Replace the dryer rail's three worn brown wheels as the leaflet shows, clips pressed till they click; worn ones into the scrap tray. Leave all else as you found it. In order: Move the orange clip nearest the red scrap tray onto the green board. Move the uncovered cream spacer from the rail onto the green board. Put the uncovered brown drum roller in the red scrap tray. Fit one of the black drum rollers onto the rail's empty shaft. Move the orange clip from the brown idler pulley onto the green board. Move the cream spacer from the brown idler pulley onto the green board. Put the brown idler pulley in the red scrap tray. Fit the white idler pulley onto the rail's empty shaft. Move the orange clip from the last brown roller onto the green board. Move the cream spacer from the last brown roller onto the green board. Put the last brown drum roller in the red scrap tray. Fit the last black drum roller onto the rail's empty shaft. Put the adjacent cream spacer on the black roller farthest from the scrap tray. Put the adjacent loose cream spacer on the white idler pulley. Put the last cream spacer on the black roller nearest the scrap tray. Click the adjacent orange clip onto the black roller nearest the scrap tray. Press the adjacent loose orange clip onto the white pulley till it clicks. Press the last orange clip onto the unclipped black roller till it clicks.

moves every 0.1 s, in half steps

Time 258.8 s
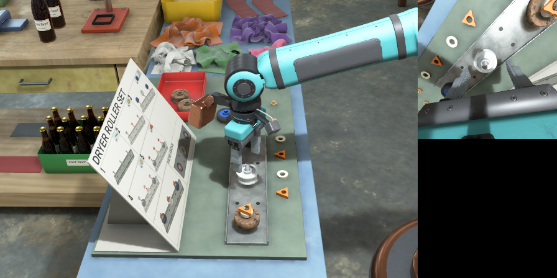C537 R506697483500600500442500418072

R491492391500498500500
R491496374
R492498374
R492498384
R495502409
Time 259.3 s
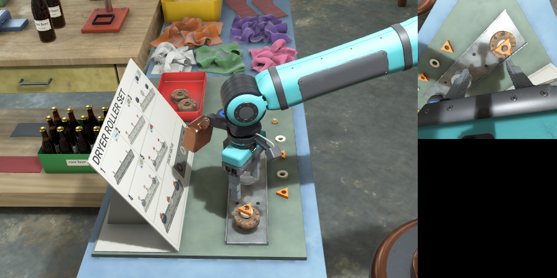C537 R504696458500600501443501418072

R498508438
R500512466
R501508484
hold
hold
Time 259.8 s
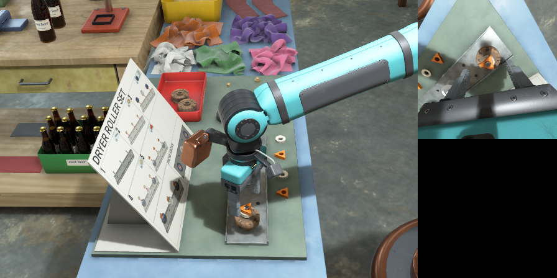C537 R504698449500600500443501418072

hold
R504508502498500501471
R507518503
R507524503
R506520501
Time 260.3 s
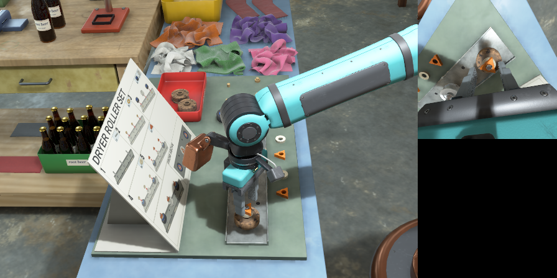C537 R504701450500600500443500418043

R503512500
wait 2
R503498500
hold
R503498500500500500460
R501498502500500500460
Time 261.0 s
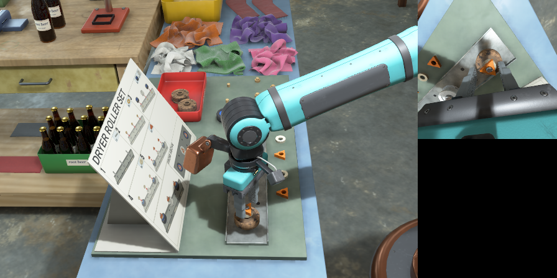C537 R504703449500600500443500418038

R501498502500500500463
hold
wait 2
R501480502
R501460502
R504442499
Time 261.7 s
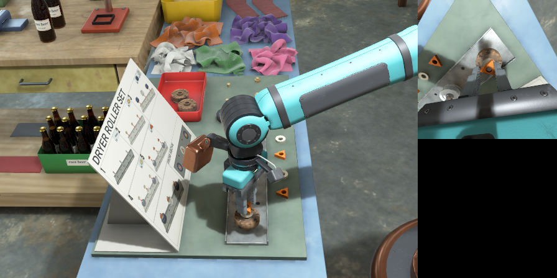C537 R504700449500600500443500418028

R509442499
R526456489
R548478478
R569500466
R582518460
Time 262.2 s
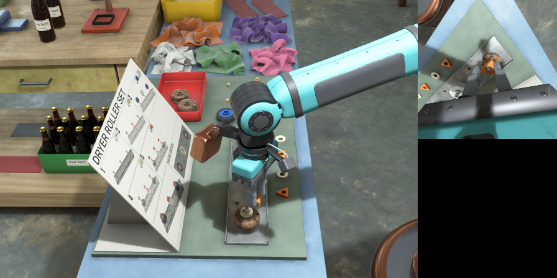C537 R511693446500600500443500418028

R577534461
R568552468
R551570475
R537582484
R522582490
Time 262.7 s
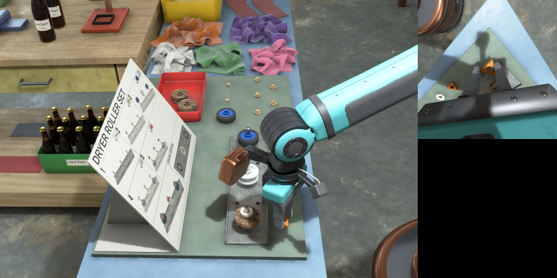C537 R524706439500600500443500418028

R512574496500502500500
R504554499
R504534502
R501516502
hold
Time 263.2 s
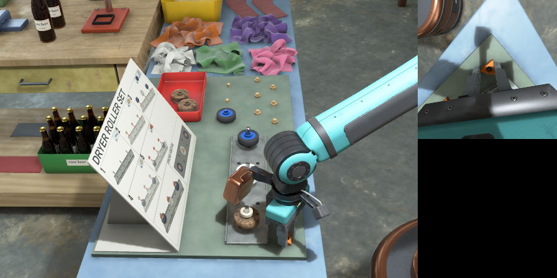C537 R525717439500600500442500418028

hold
hold
R501500502500500500515
hold
hold
hold
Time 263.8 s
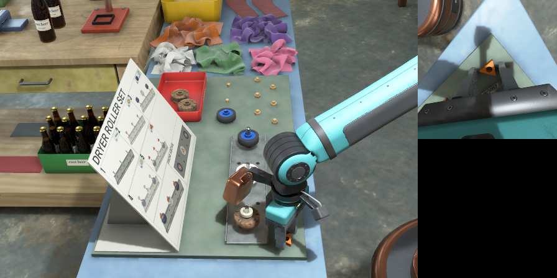C537 R525718439500600500442500418043

R503484500
R503462500
R497436502
R487416506
R467414516
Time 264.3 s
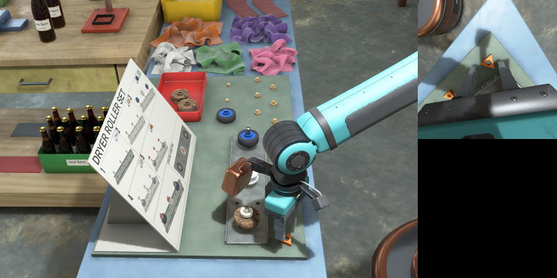C537 R524709439500600500442500418043

R445422527
R425442536500498500500
R412462543
R417482542
R437496532
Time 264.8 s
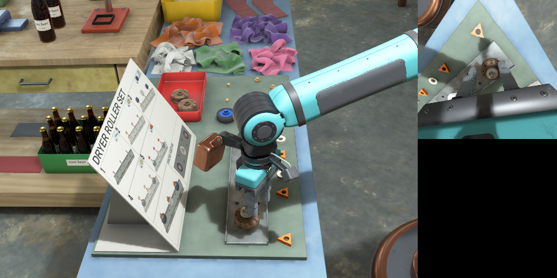C537 R509698446501600500443500418043

R462502519
hold
R496498505
hold
R501498502
hold
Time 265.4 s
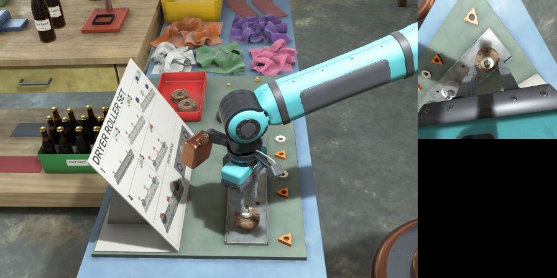C537 R504698449500600500443500418043

R501506502
R501520502
R501532502
R503534500
R503526500
